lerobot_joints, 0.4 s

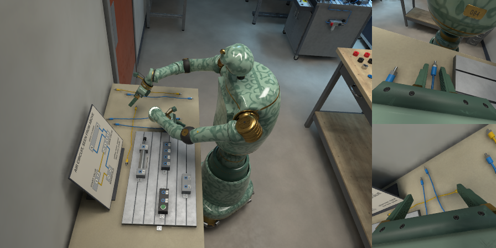R joints 60 39 -50 102 67 -92 -88, 618 -208 130, 59 11 -80, -21 -94 -28, 110. L joints 64 -14 -79 43 153 -139 114, 320 -83 15, -82 1 -57, 1 100 0, 28. Torso joints 295. Base. Camera 513 1058 1324, -12 -66 -74, -99 9 8
{"right_j1.pos": 59.8, "right_j2.pos": 38.9, "right_j3.pos": -50.0, "right_j4.pos": 101.6, "right_j5.pos": 67.4, "right_j6.pos": -91.8, "right_j7.pos": -87.9, "right_grip.pos": 100, "left_j1.pos": 64.4, "left_j2.pos": -13.8, "left_j3.pos": -79.3, "left_j4.pos": 43.3, "left_j5.pos": 153.3, "left_j6.pos": -139.1, "left_j7.pos": 113.6, "left_grip.pos": 25, "t1.pos": 295.1, "forward.pos": 0.0, "left.pos": 0.0, "turn_left.pos": 0.0}

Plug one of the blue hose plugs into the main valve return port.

{"right_j1.pos": 59.9, "right_j2.pos": 38.9, "right_j3.pos": -50.0, "right_j4.pos": 101.5, "right_j5.pos": 67.5, "right_j6.pos": -91.8, "right_j7.pos": -88.0, "right_grip.pos": 100, "left_j1.pos": 64.2, "left_j2.pos": -14.1, "left_j3.pos": -79.3, "left_j4.pos": 42.5, "left_j5.pos": 153.4, "left_j6.pos": -139.2, "left_j7.pos": 113.3, "left_grip.pos": 0, "t1.pos": 294.6, "forward.pos": 0.1, "left.pos": 0.0, "turn_left.pos": 0.0}
